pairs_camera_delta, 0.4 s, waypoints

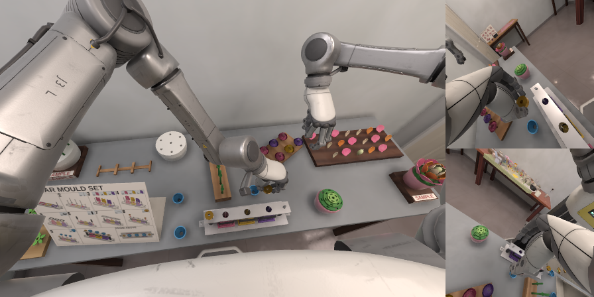R 276 -43 565, 0 57 82, 11 82 -57, 58, tips 13 14 134, 26 88 136, 7 88 135, -11 44 71. L 151 132 604, 0 57 82, -100 5 -4, 23, tips 15 -30 134, 26 -69 135, 7 -69 135, -11 -47 60. Base. Head -6 55. Camera 783, 0 -57 -82

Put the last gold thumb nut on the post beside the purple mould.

R: position x=+0 y=+0 z=+0 grip=+1 thumb thumb_x=-1 thumb_y=-1 thumb_z=+0 index index_x=+0 index_y=+0 index_z=+0 ring ring_x=+0 ring_y=+0 ring_z=+0 | L: position x=+70 y=+41 z=+16 rotation rx=+0.6 ry=-0.9 rz=-2.1 grip=-15 thumb thumb_x=+1 thumb_y=-12 thumb_z=-3 index index_x=-1 index_y=+6 index_z=-2 middle middle_x=+0 middle_y=+5 middle_z=-2 ring ring_x=+0 ring_y=+0 ring_z=+0 | base forward=+0 left=+0 turn_left=+0.0
